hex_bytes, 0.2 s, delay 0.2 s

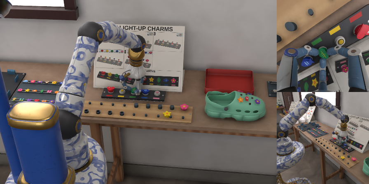R -72 1216 1729, -10 99 3, -33 -6 94, 24, tips 0 -21 131, 18 10 133, -16 9 131. Base. Camera 1236, -3 58 82, 100 4 0

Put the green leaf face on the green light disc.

7FF7FF7F2800800800CCB8007F380181280F8027F180E802800800800
